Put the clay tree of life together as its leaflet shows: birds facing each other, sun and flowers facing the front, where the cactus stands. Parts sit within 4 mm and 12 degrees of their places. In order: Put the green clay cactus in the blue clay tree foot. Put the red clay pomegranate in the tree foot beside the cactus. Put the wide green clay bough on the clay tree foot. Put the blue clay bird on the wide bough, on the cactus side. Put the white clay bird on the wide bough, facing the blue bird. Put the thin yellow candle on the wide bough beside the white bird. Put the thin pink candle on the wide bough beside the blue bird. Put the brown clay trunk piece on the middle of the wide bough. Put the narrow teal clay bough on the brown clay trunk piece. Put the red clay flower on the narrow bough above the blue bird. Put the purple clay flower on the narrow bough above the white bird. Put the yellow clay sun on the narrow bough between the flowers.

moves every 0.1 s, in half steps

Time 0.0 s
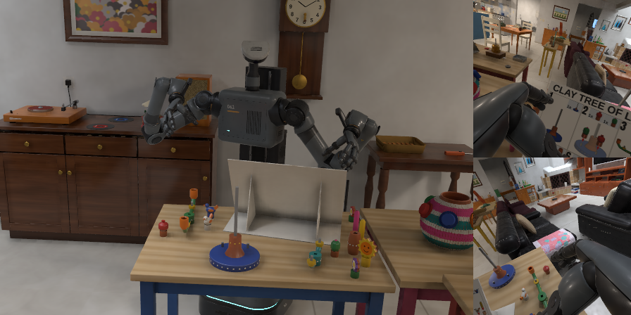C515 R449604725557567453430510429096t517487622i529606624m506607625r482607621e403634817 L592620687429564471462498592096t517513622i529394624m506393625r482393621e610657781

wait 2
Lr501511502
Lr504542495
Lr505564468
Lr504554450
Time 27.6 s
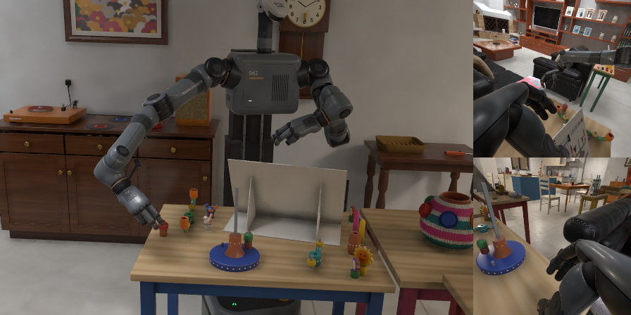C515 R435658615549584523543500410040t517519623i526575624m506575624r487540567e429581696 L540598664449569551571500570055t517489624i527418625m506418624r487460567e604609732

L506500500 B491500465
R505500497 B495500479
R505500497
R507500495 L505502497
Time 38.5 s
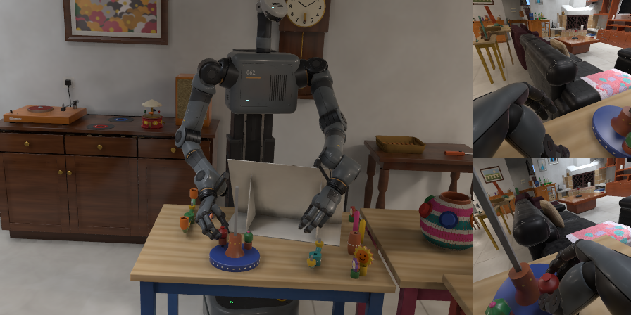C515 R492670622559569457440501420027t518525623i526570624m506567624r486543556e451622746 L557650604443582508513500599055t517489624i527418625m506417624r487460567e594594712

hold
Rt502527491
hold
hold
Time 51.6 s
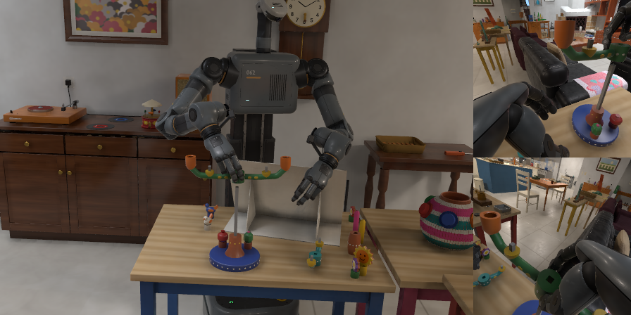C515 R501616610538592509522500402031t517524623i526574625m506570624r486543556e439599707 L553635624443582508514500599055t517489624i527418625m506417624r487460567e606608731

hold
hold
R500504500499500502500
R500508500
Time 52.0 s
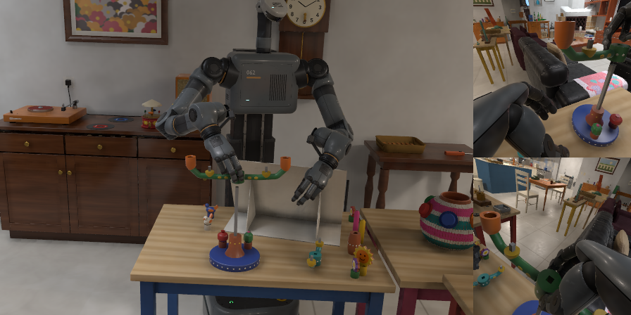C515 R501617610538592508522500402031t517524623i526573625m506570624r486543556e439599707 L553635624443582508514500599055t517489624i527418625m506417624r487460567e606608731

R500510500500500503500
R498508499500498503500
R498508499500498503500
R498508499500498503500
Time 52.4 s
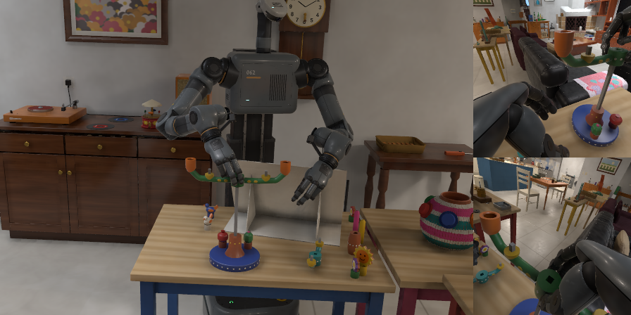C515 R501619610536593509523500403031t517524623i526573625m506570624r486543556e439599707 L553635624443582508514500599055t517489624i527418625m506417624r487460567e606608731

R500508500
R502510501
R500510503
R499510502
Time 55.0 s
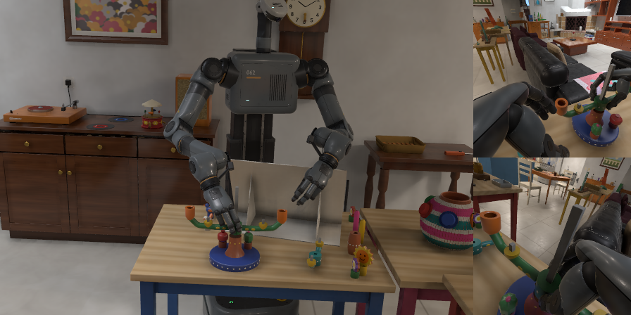C515 R501660610535593509524501403031t517524623i526573625m506570624r486543556e446608712 L553635624443582508514500599055t517489624i527418625m506417624r487460567e606608731

R499520502
R500508500
hold
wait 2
R500502500t502515496i499491498m500495498
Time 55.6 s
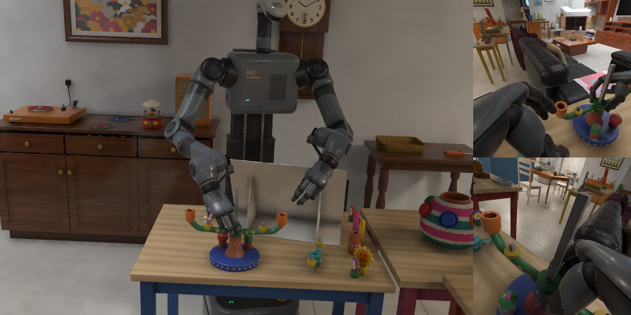C515 R501662610535593509524500403031t517524623i526573625m506570624r486543556e446608712 L553635624443582508514500599055t517489624i527418625m506417624r487460567e606608731

Rt500501500i500500501m500500501
Rt500499500i500501500m500501500
Rt500498500i500501500m500502500
Rt500498500i500502500m500502500
Rt500498500i500502500m500503500
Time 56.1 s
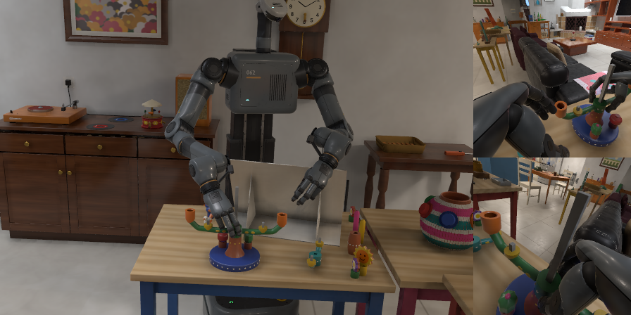C515 R501662610535593509524500403036t517521623i526576625m506572624r486543556e446608712 L553635624443582508514500599055t517489624i527418625m506417624r487460567e606608731

Rt500490500i501508500m500508500r500498504
Rt500492500i501506499m500506500r500499505
Rt500494500i500503499m500505500r500499505
Rt500499500i500498500r500499506
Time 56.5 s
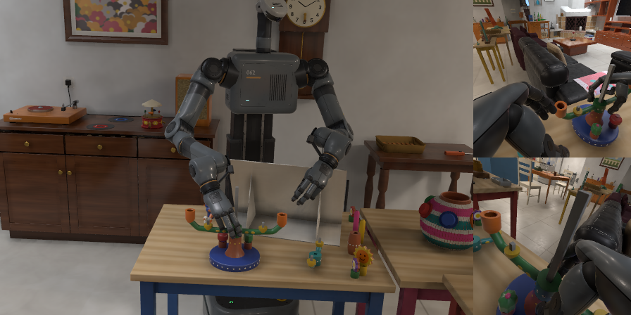C515 R501662610535593509524500403051t517513624i527582624m506579624r487542561e446608712 L553635624443582508514500599055t517489624i527418625m506417624r487460567e606608731

Rr500499505
Rr500499504
Rr500499502
hold
Rr500500501
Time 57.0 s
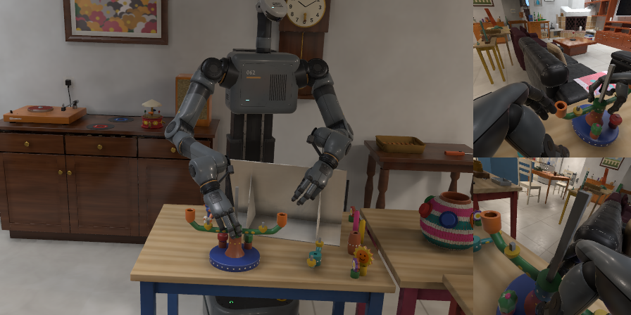C515 R501662610535593509524500403050t517514624i527580625m506580624r487540566e446608712 L553635624443582508514500599055t517489624i527418625m506417624r487460567e606608731

R497490500 L505502497
R493476499 L515504489
R484454497500502500500 L530500478
R476430495 L546490466
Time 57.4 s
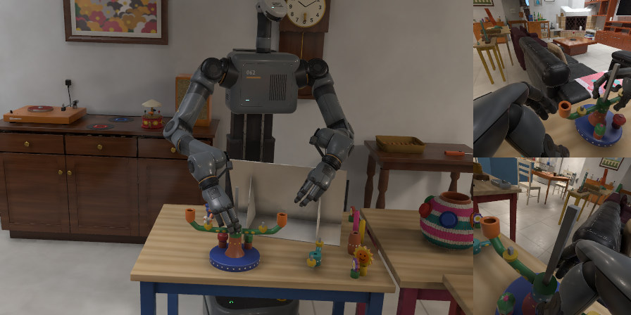C515 R499657609535593508523500403050t517514624i527579625m506580624r487540567e445607713 L556635621443582508514500599055t517489624i527418625m506417624r487460567e607606729

R465410501500504503500 L558504458
R455400512499508504500 L562536453
R449418538500510506500 L557558459
R444452573500510506500 L546562468
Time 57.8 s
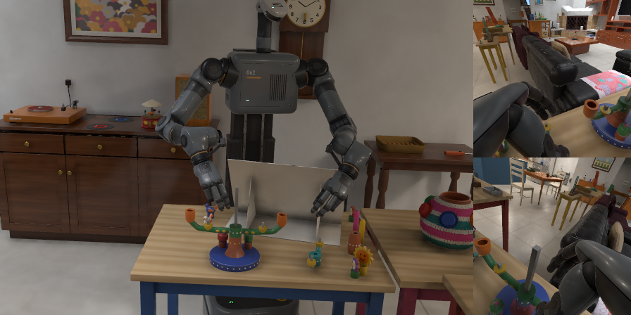C515 R490638612533594506518500402050t517514624i527579625m506580624r487541567e436604716 L568641612443582508514499599055t517489624i527418625m506417624r487460567e606600721

R448488600500510506500 L534554476
R456512615500510506500 L523536483
R463526619500510506500 L515518489
R469534619500510506500
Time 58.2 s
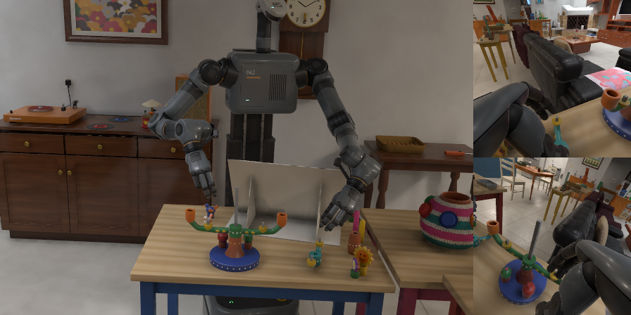C515 R480638635529596503510500400050t517514624i527579625m506580624r487541567e425606739 L573650608443582508514500599055t517489624i527418625m506417624r487460567e603595716

R473536617500512506500
R475538618500512506500
R475538618500510506500
R477540618502510507500e506474627
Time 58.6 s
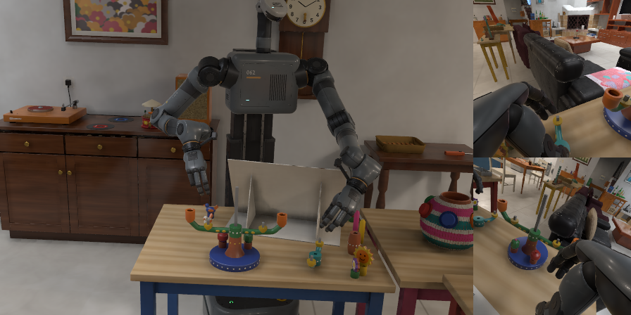C515 R474645660525597499501499400050t517514624i527579625m506580624r487541567e424605766 L574650608443582508514500599055t517489624i527418625m506417624r487460567e603595716

R479542616503512505500
R481544616502512504500
R485546609500510506500
R491546596500508506500
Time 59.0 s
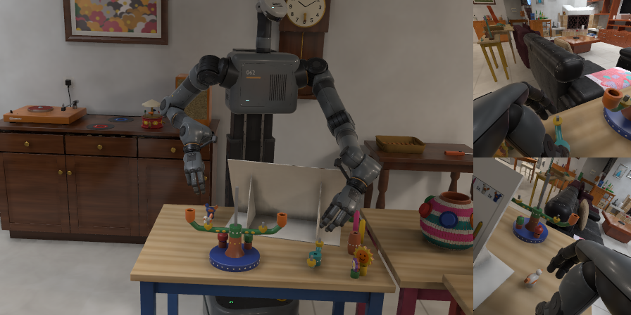C515 R470654684521598498493499400050t517514624i527579625m506580624r487541567e431597793 L574650608443582508514500599055t517489624i527418625m506417624r487460567e603595716

R495544573502508504500
R502538544
R506526521502502501500
R503512505
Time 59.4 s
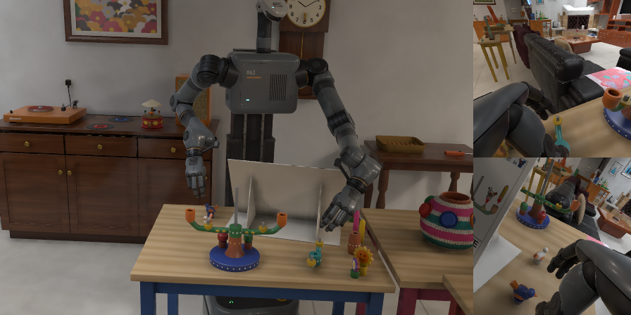C515 R470661695519598497489500401050t517514624i527579625m506580624r487541567e439594804 L574650608443582508513500599055t517489624i527418625m506417624r487460567e603595716

R500504503
hold
hold
Re482494493
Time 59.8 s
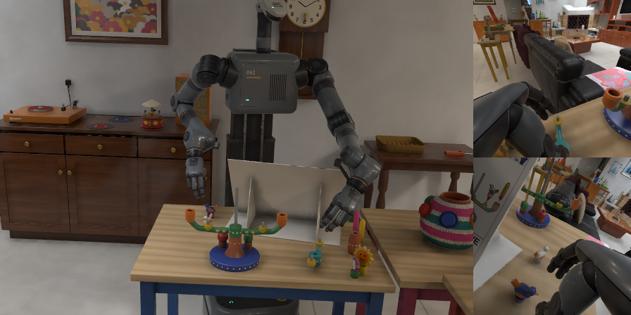C515 R470662695519598498489500401050t517514624i527579625m506580624r487541567e439594804 L574650608443582508513500599055t517489624i527418625m506417624r487460567e603595716

R501500498500502500500e456484480
Re438476470
R498500499e435470465 L500500500
Re438468462
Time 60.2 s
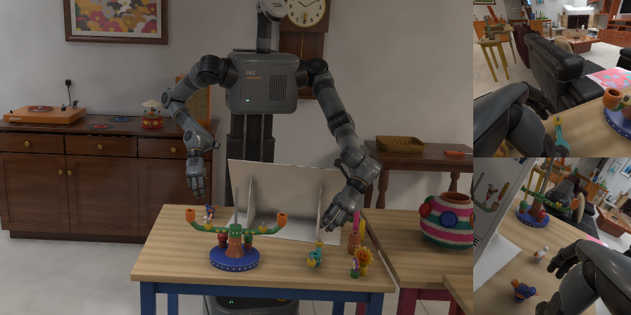C515 R470662695519598498488500401050t517514624i527579625m506580624r487541567e428589798 L574650608443582508513500599055t517489624i527418625m506417624r487460567e603596716

Re442466457
Re444466454
Re450466454
hold
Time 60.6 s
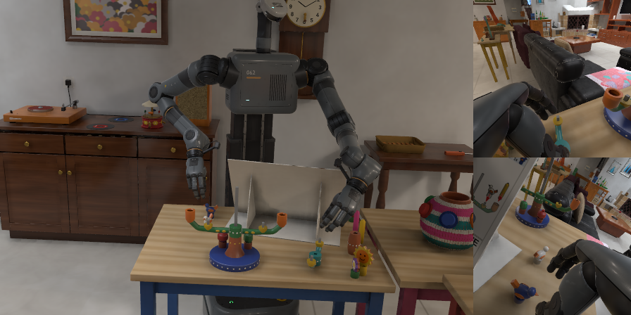C515 R470662695519598497488500401050t517514624i527579625m506580624r487541567e416582789 L574650608443582508513500599055t517489624i527418625m506417624r487460567e603596716

Re488490487
hold
hold
hold
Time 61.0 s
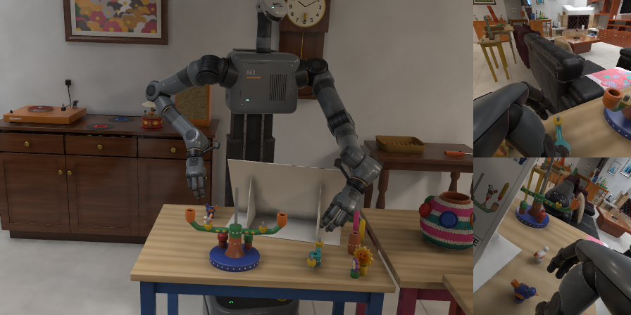C515 R470662695519598498488500401050t517514624i527579625m506580624r487541567e415581787 L574650608443582508513500599055t517489624i527418625m506417624r487460567e603595716

R507514501500498500500
R514530499
R520540499
R525546498t500503500i500497500m500498501
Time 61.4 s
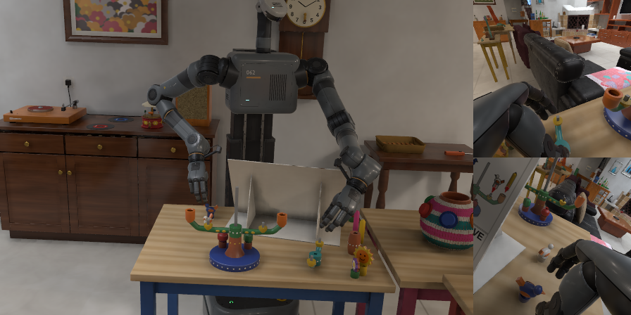C515 R473667695519598498489500401050t517514624i527579625m506580624r487541567e417586787 L574650608443582508513500599055t517489624i527418625m506417624r487460567e603595716

R524546500t500504500i500498500m500499500
R520540499t500511499i500495499m500495499r500500498
R517534499t500503500i500497500m500496500r500499500
R514530499t500509499i500494499m500495499r500500499
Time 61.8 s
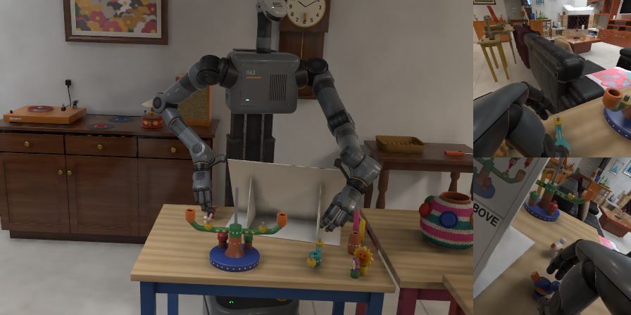C515 R478676695519598498489500401038t517521623i526575624m506576624r487540566e423594787 L574650608443582508513500599055t517489624i527418625m506417624r487460567e603595716

R508518499t500497500i500499500m500499500r500500501
Ri500501500
Rm500501501
hold
